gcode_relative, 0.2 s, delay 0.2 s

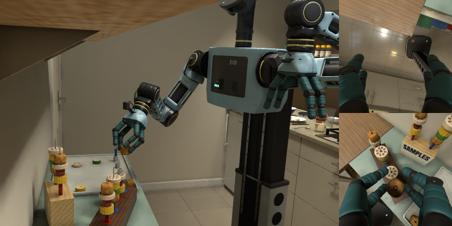R 504 -55 227, 56 30 -77, 48 -88 0, 24, tips 19 -20 131, 19 20 131, -19 22 131, -19 -22 131. L 272 435 427, 0 0 -100, 0 -100 0, 112, tips 19 66 131, 19 -66 131, -19 -66 131, -19 66 131. Base. Camera 937 972 548, -50 -85 -18, -86 50 4

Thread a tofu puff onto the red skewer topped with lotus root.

T1 G91 G1 X-0.1 Y-0.4 Z0.0 A0.0 B0.0 C0.0 S24.6
T1 M100 (middle) 0.0 -1.3 -0.9
T1 M100 (ring) 0.0 1.0 0.0
T2 G91 G1 X-0.1 Y-0.4 Z0.2
